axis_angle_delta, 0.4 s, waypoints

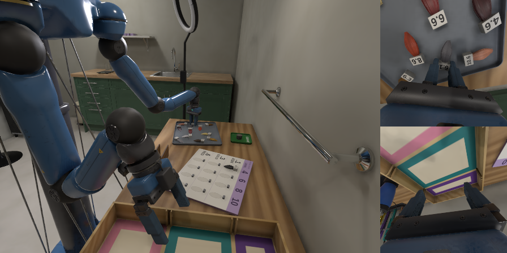R 462 -316 189, 44 -12 -89, 25 97 0, 94. L 384 644 20, 0 0 -100, -92 40 0, 26. Base. Camera 539 -617 540, -13 91 -39, 99 15 2

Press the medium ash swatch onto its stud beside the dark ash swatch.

right position: 0.0 0.0 -0.1
left position: 0.0 0.0 1.0; rotation: 0.65 -0.57 0.51 0.2; gripper: 1.2
base: 0.0 0.0 0.0
